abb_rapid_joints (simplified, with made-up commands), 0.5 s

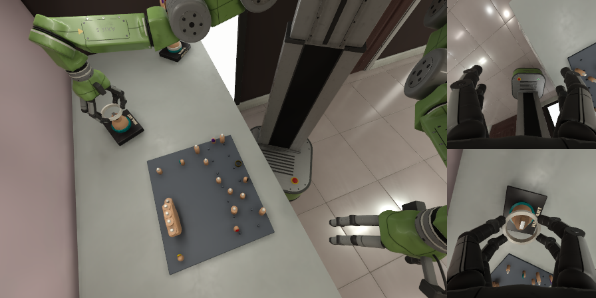R joints 62 20 41 35 141 117 -82, 335 -662 107, 0 0 -100, -94 33 0, 51, tips 18 -33 146, 18 34 146, -18 34 146, -18 -34 146. L joints -11 9 48 53 125 141 -134, 562 105 167, 0 0 -100, 0 -100 0, 126, tips 18 74 147, 18 -74 147, -18 -74 147, -18 74 147. Torso joints 811. Base. Camera 674 -182 638, -47 -13 -87, -24 97 -1
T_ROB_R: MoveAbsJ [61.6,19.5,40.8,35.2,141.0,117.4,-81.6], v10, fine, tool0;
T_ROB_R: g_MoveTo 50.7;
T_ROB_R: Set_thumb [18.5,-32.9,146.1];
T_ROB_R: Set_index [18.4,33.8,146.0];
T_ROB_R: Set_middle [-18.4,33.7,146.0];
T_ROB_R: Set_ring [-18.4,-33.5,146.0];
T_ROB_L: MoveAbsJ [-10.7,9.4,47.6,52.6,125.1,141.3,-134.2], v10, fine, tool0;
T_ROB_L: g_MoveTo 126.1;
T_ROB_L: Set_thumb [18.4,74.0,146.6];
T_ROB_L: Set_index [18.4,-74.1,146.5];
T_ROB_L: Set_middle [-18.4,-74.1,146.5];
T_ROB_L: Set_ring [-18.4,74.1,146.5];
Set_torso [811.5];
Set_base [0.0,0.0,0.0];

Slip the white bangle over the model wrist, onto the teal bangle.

T_ROB_R: MoveAbsJ [61.6,22.3,32.8,34.2,145.5,108.6,-76.6], v100, fine, tool0;
T_ROB_R: g_MoveTo 35.8;
T_ROB_R: Set_thumb [18.1,-10.0,139.5];
T_ROB_R: Set_index [18.4,2.2,136.3];
T_ROB_R: Set_middle [-18.4,1.5,136.2];
T_ROB_R: Set_ring [-18.4,-1.7,136.2];
Set_base [-0.1,0.2,0.0];
